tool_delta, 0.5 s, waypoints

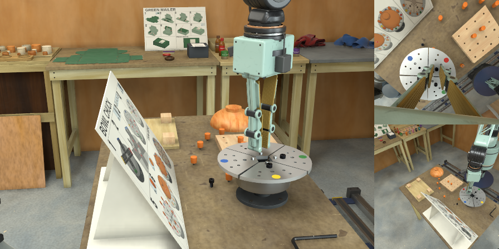R 166 381 959, 0 100 0, 69 0 72, 21. Base. Camera 507, 0 34 94, 100 1 0

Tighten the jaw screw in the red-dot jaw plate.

R500500492500500495499 B500500500
